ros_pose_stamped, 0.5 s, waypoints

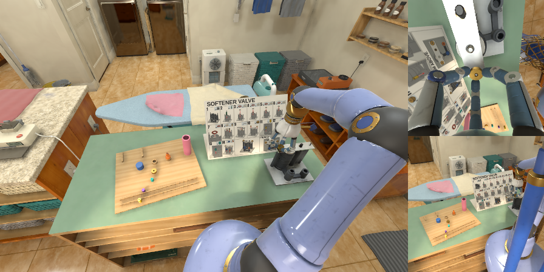R 477 -260 164, 0 -2 -100, -74 67 -1, 23, tips 0 -21 145, 16 12 145, -16 8 145. Base. Camera 19 140 750, 69 -9 -72, -13 -99 0
pose: {position: {x: 0.4772, y: -0.2597, z: 0.1637}, orientation: {x: 0.406, y: -0.914, z: 0.007, w: 0.006}}
gripper: {position: 0.0226}
thumb: {thumb_x: 0.0000, thumb_y: -0.0206, thumb_z: 0.1451}
index: {index_x: 0.0158, index_y: 0.0121, index_z: 0.1445}
middle: {middle_x: -0.0155, middle_y: 0.0078, middle_z: 0.1447}
base: {forward: 0.0000, left: 0.0000, turn_left: 0.000}

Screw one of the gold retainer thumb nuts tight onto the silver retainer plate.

pose: {position: {x: 0.4783, y: -0.2601, z: 0.1641}, orientation: {x: 0.426, y: -0.905, z: 0.007, w: 0.004}}
gripper: {position: 0.0080}
thumb: {thumb_x: 0.0000, thumb_y: -0.0190, thumb_z: 0.1445}
index: {index_x: 0.0122, index_y: 0.0035, index_z: 0.1414}
middle: {middle_x: -0.0166, middle_y: 0.0077, middle_z: 0.1447}
base: {forward: 0.0000, left: -0.0001, turn_left: 0.000}
